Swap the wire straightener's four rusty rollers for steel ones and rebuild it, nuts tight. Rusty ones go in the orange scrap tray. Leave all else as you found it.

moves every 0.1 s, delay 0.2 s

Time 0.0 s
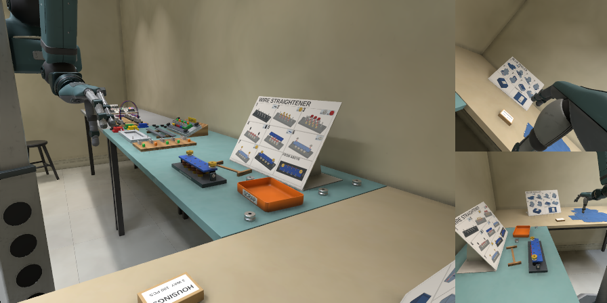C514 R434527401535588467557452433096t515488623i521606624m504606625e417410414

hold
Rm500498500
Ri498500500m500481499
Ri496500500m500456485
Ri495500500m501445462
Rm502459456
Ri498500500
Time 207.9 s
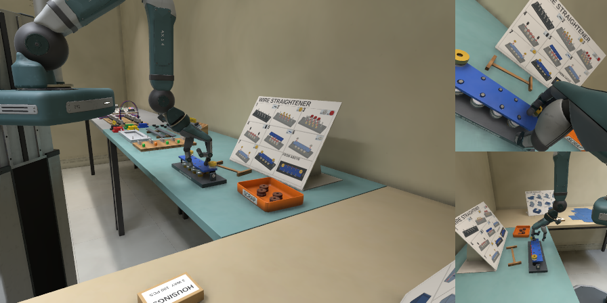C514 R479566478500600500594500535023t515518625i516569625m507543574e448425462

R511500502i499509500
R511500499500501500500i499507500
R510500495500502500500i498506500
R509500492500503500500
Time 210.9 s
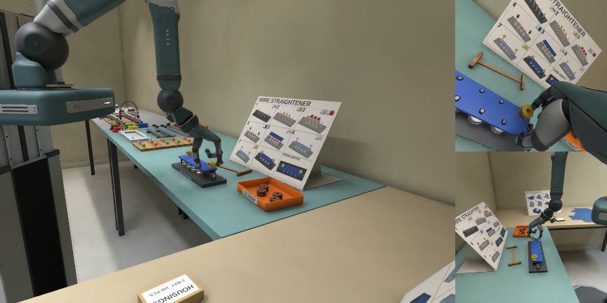C514 R486566475500600500595500530029t515518624i515580625m507543574e449426459

R493500497i501490499
R493500498
R493500499i502490499
R492500500
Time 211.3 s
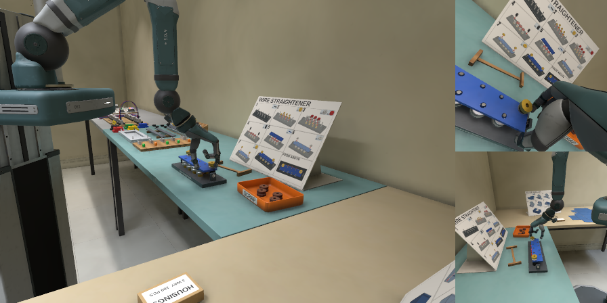C514 R484566473501600500596499529028t515518624i514579625m507543574e449425459

R491500501i503490500
R492500503
R493500505500498500500
R493501506
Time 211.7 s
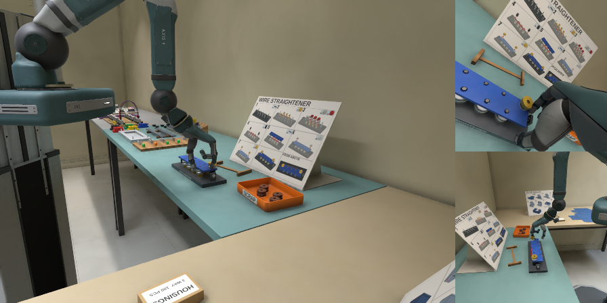C514 R482566472501600500596499529026t515518624i514575625m507543574e449425458

R493501507i503497500
R495501508499497500500i502501500
R497500507i501503500
R498500506500498500500i500505500
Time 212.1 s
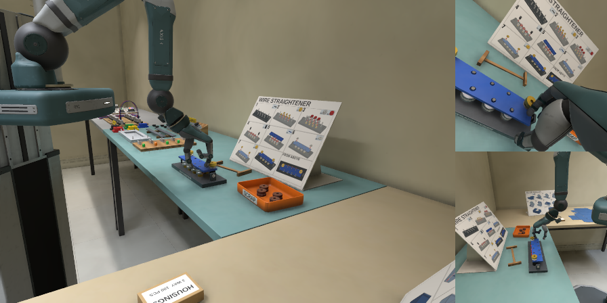C514 R479566473501600501595499530022t515518624i516567625m507543574e449425460

R499501507500498500500i499507501
R501501507i499507501
R502500506500499501500i499507501
R503500506500499500500i499508500
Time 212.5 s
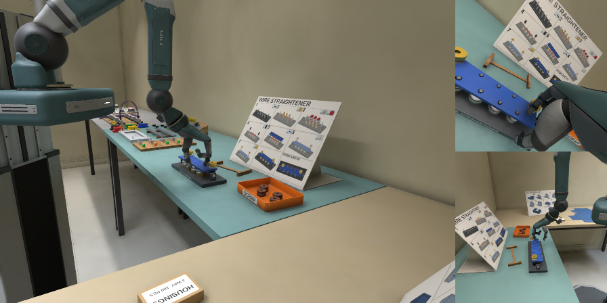C514 R478566476501600500594499533023t515518625i517569625m507543574e448425461

R504500506500499500500i498509500
R506500505500499500500i498510500
R507500504i498511501
R508500503i498511501
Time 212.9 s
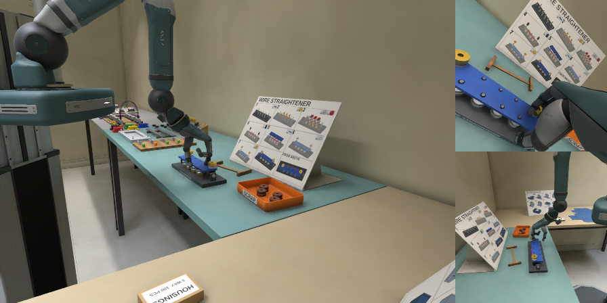C514 R479566478500600500594500535023t515518624i516570625m507543574e448425463

R507500502
R508500501i498509501
R509500500500501500500
R510500498i498511500
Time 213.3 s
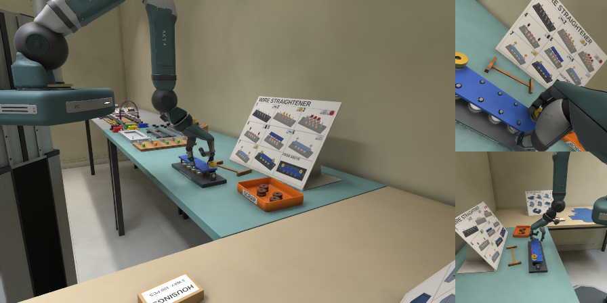C514 R480566480500600500593500536025t515518624i516573625m507543574e448425463

R509500497
R500500499500500500500i497512500
Ri496514500
hold
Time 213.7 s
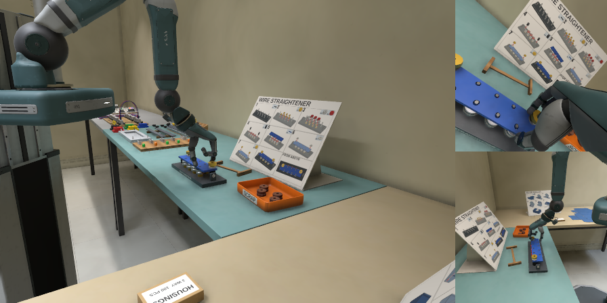C514 R482566480500600500593500536024t515518624i517571625m507543574e448426463

Ri500498500
Ri502492500
R500500499i502491500
Ri501492500
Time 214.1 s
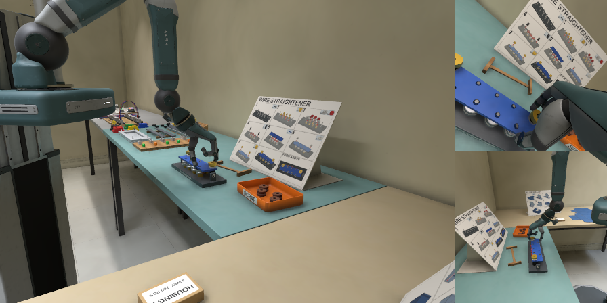C514 R482566480500600500593500536031t515518624i513584625m507543574e448425463

Ri501493500
R497500500i501493500
R494500503500499500500i500493500
R501500504i500493499
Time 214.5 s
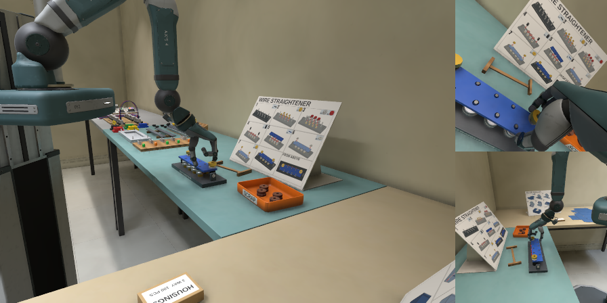C514 R482566480500600500593500536028t515518624i515577626m507543574e448425463

R513499503i500498500
R519499497500503500500i500502500
R519499489500505500500i499504500
R513499489500504500500
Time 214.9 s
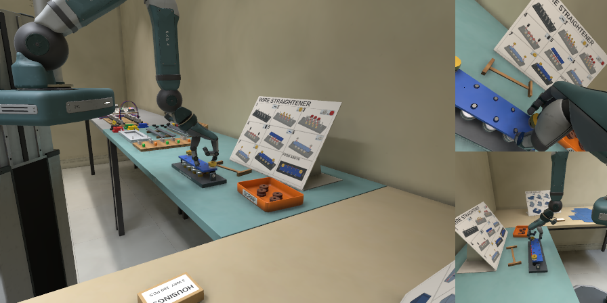C514 R485566481500600500593500536024t515518625i516571625m507543574e448426464

Ri500502500
R501499498
hold
hold
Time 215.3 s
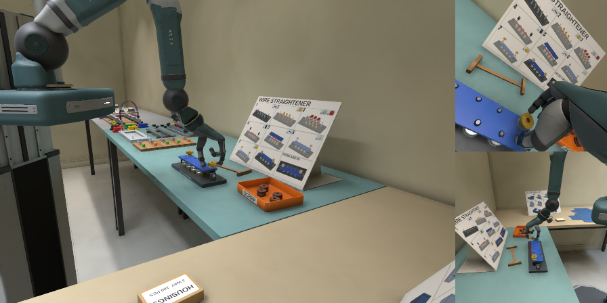C514 R489565478500600500595500532026t515518625i515575625m507543574e449426461

hold
R499500500
R497501499
R496501498
R495501497
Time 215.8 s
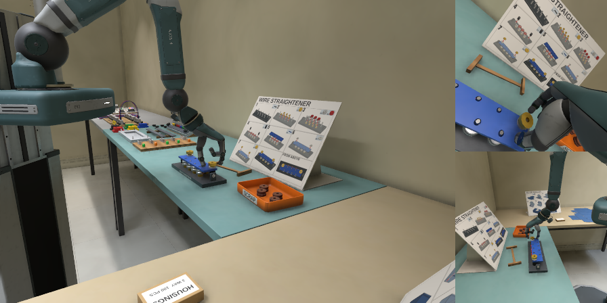C514 R489565478500600500595500532026t515518625i515575625m507543574e449426461

R495501497500501500500
R496501496
R497501495500501500500
R497500494500501500500i500497500
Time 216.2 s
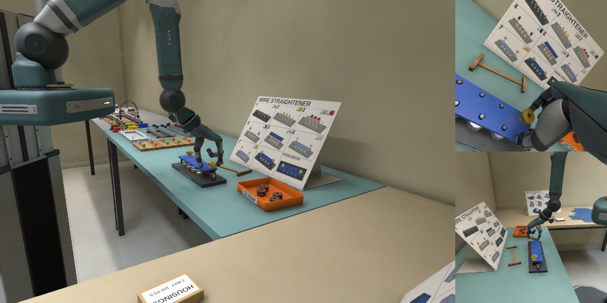C514 R487566477500600500595500531027t515518625i515577626m507543574e449426460

R497500494500502500500i500496500
R496500494i500495500
R496500494500501500500i500494499
R496500495i500493499
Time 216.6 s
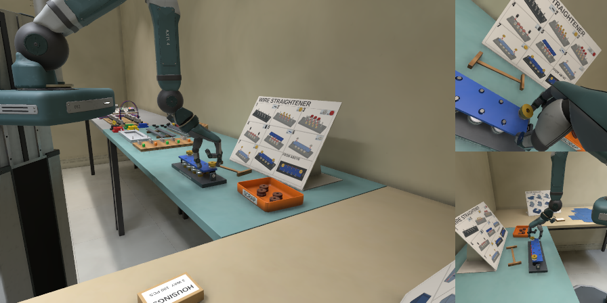C514 R486566475500600500596500529028t515518624i515579626m507543574e449426459

R494500496i501492499
R493500497i501492499
R494500498500500500500i502492499
R493500499
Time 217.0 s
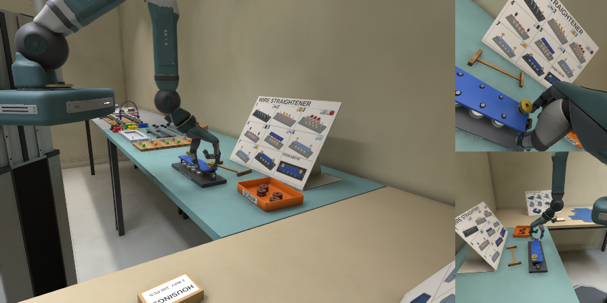C514 R484566473501600500596499528027t515518624i514577625m507543574e450426459

R492500500
R492500501i502492500
R492500502
R491500504500498501500i503490500
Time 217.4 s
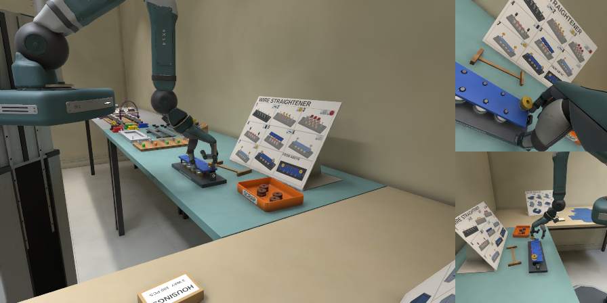C514 R482566472501600501596499528027t515518624i514577625m507543574e450425458

R491500505i503488499
R500500500500500500500i504486499
Ri504485499
Ri501499500
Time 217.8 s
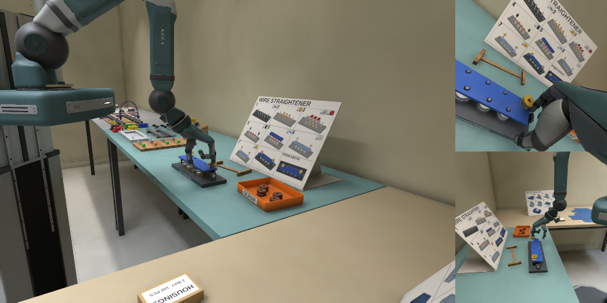C514 R481566472500600501596500528026t515518624i514575625m507543574e449425459

Ri499505500
Ri499508501
Ri499508501
R502500500i499509501
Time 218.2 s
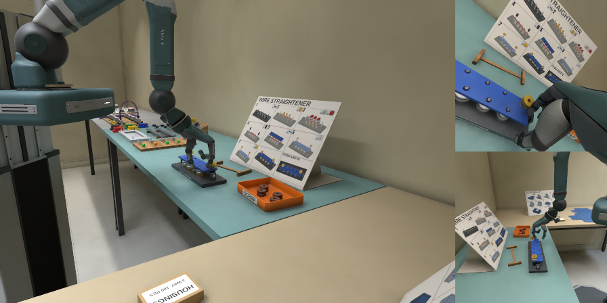C514 R481566472500600501596499528022t515518625i516568625m507543574e449425458

R504500497500501500500i499510501
R507500495499501500500i499510501
R513500498
R516500502i500501500
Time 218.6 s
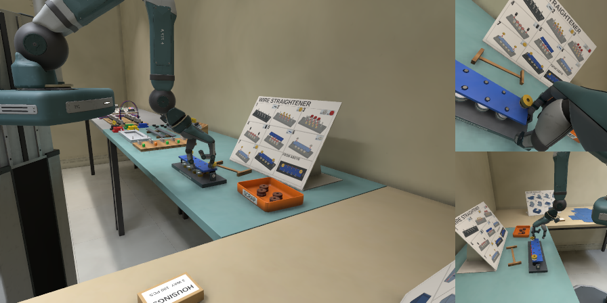C514 R481566471501600501596499527025t515518625i515573625m507543574e449425458

R516500508500499500500i500497500
R513499514500498500500
R507498518500497500500i500497500
R502498518500496500500
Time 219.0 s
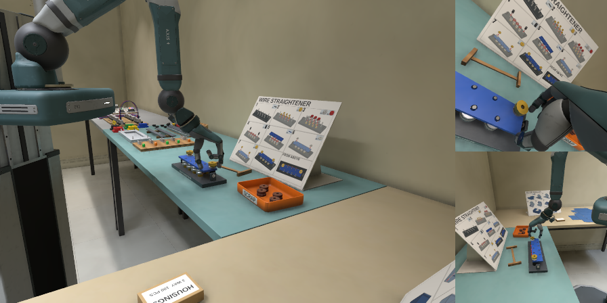C514 R487566472500600500596500528028t515518624i515578626m507543574e450426458

R501499511
hold
hold
R499500500
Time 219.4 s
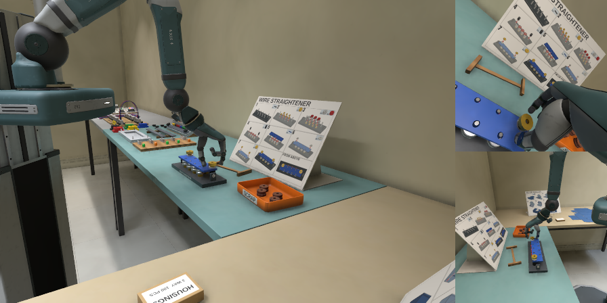C514 R490565478500600500595500532027t515518624i515576626m507543574e449426461

hold
R499500500
R499500500t500505500i500493500
hold
Rt500505500i500492499
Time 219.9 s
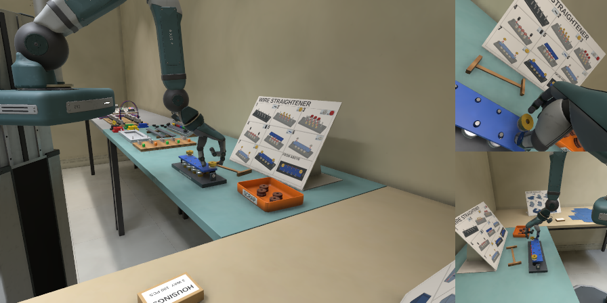C514 R489565478500600500595500532027t515518624i515575626m507543574e449426461

Rt500505500i500492499
Rt500504500i500493500
Rt500505500i500498500
Rt500505500i500501500
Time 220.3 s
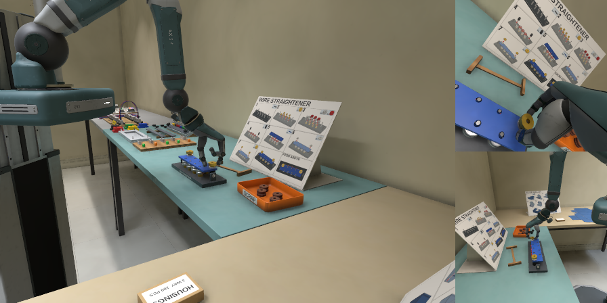C514 R489565478500600500595500532017t515524625i515567625m507543574e449426461

Rt500502500
Rt500504499i501491498m500500499
Rt501508498i502486497m500500497
Rt501512496i503483495
Rm500500497
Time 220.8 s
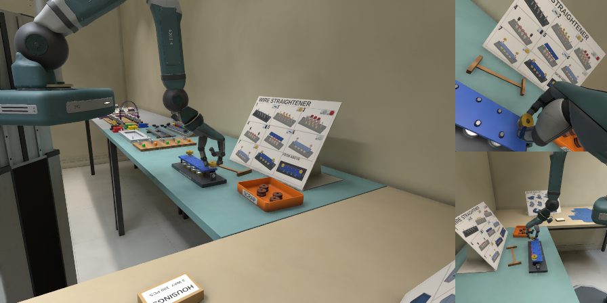C514 R489565478500600500595500532013t515527625i515567626m507543574e449426461

Rm500500497
Rt501512497m500500497
Rm500500497
Ri501488497m500500501
Rt500500499i500500499m500500503
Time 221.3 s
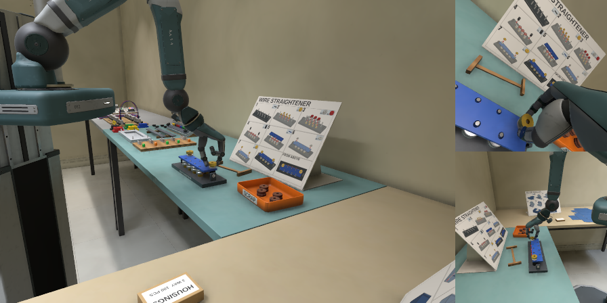C514 R489565478500600500595500532011t515528624i516563625m507544569e449426461

Rt500495500i501505500m500500504
Rt496496500i505503500m500500504
Rt490499500i510500500
Rt485505500i513495500m500501503
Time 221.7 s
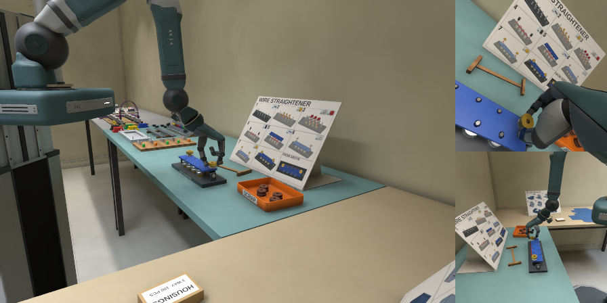C514 R489565478500600500595500532015t515525624i516567625m507544572e449426461

Rt486508500i512493500
Rt494509500i505492499
Rt504511499i498489498m500500501
Rt511513499i493486497
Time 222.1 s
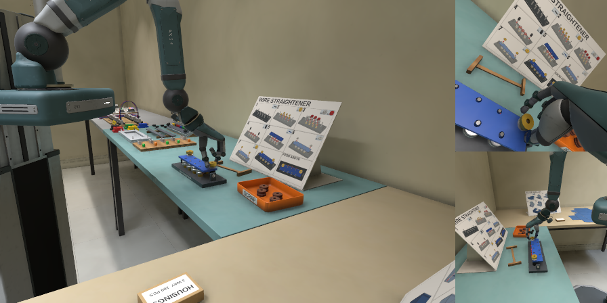C514 R489565478500600500595500532009t499529624i531562626m507544575e449426461

Rt513508499i493489497m500500501
hold
Rt512508499i493491496m500500501
Rt513508498
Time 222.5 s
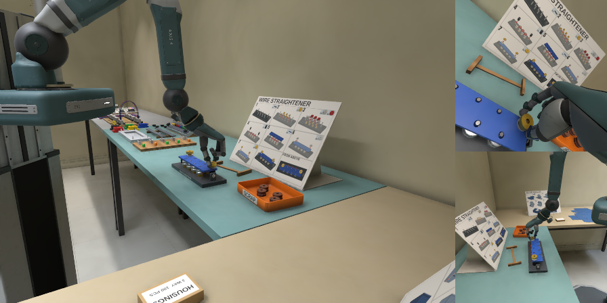C514 R489565478500600500595500532002t502534624i529557626m507544576e449426461

Rt514509497i493491495
Rt515510497i493490495
Rt516510497i493490495
Rt517511497i495489496
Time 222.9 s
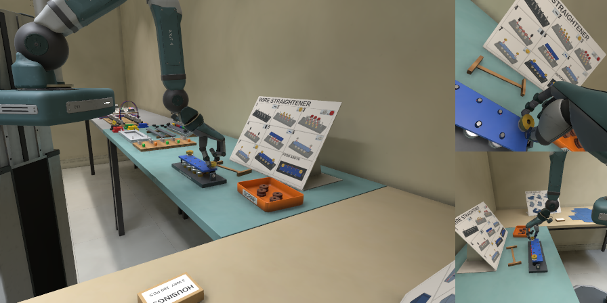C514 R489565479500600500595500532004t502532623i524559625m507544576e449426461

Rt517513497i497488496
Rt513513497
Rt512508499i498493498
Rt512498500i497501499
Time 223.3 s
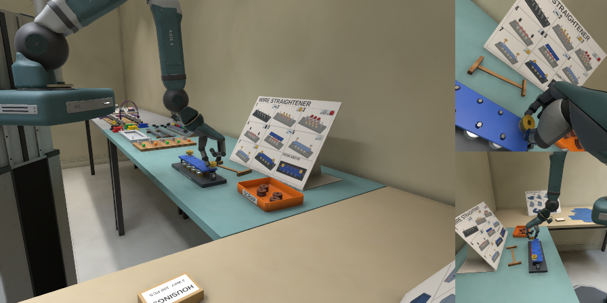C514 R489565479500600500594500533009t505529623i518562626m507544577e449426461

Rt512494501i497506500m500501501
hold
Rt502497500
Ri501501500
Rt499499500
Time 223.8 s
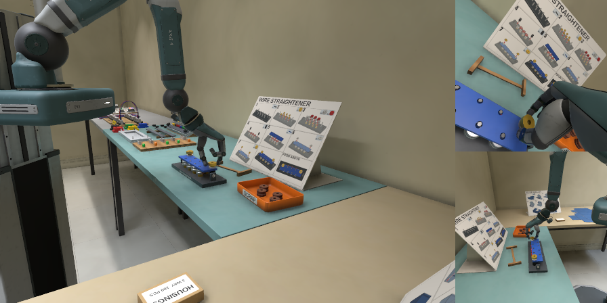C514 R489565479500600500595500532017t516524624i515568626m507545577e449426461

Rt500501500i499500500
Rt499501501i499501500m500499498
Ri500501500m499498497
Rm500499498
R500494500t500499500i501502500m500499498
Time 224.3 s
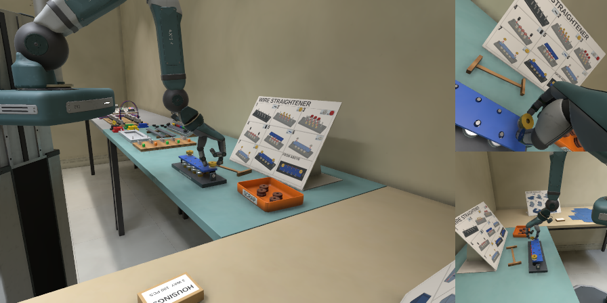C514 R489565478500600500595500532018t515524624i515569626m507545577e449426461

R500485500t500500499i500500499m500500499
R494475502500499500500t500488500i500512500
R485469505500497500500t500477500i500523500
R477466507500496500500t500467499i500533499
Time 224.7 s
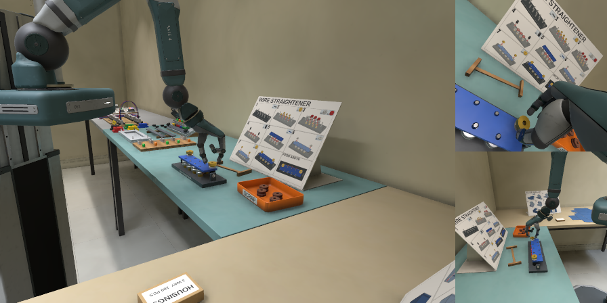C514 R489561478500600500595500532018t515524624i516570625m506544574e447423460

R473466509500495500500t500474498i500525498
R475471509500495501500
R480477507500496501500
R488486505
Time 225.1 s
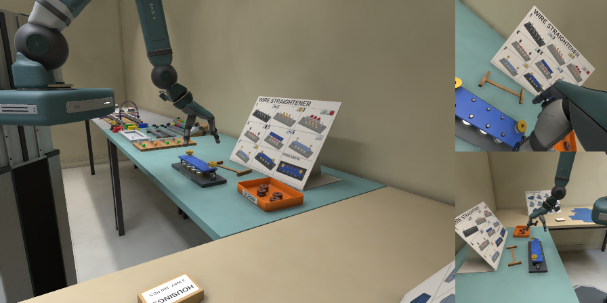C514 R479547482501600500592499538068t515491624i515604624m506544574e434411458

hold
R499500501
hold
hold
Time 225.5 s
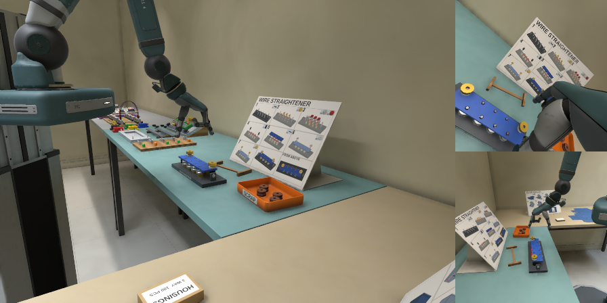C514 R475542483500600500591500540072t515488623i515605624m506544574e425406457

hold
hold
hold
hold
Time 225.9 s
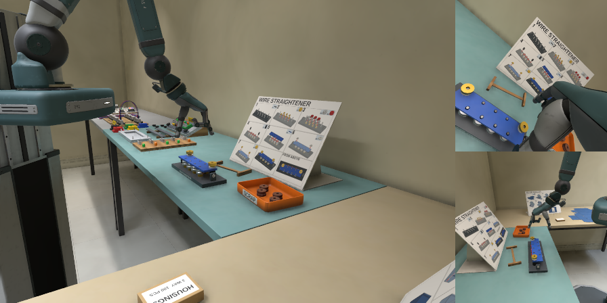C514 R475542483500600500591500540072t515488623i515605624m506544574e425406457

hold
hold
hold
hold
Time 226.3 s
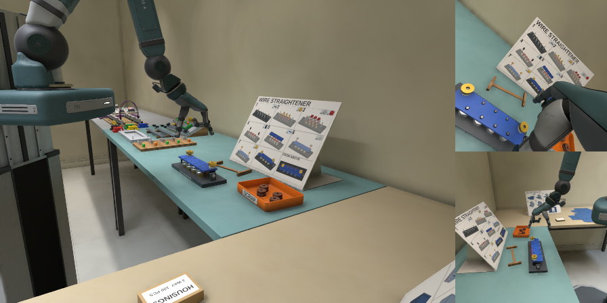C514 R475542483500600500591500540072t515488623i515605624m506544574e425406457

hold
hold
hold
hold
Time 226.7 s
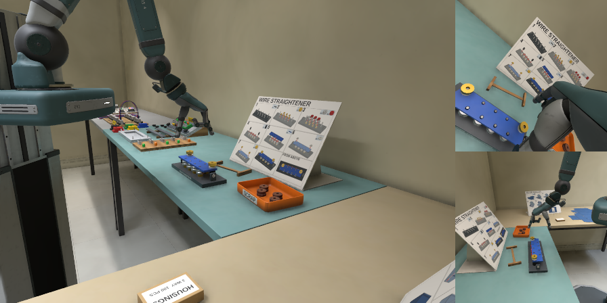C514 R475542483500600500591500540072t515488623i515605624m506544574e425406457

done
